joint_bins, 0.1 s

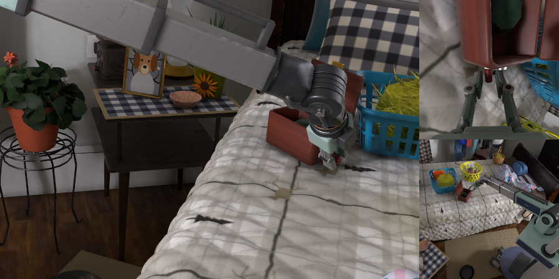R joints 14 72 171 171 41 -57 -150, 894 -87 717, 45 45 -77, 73 30 61, 24. Torso joints 646. Base. Camera 337 -1024 1208, 27 87 -41, 96 -27 8

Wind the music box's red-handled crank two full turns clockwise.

128 128 128 128 128 128 128 63 128 128 128 128
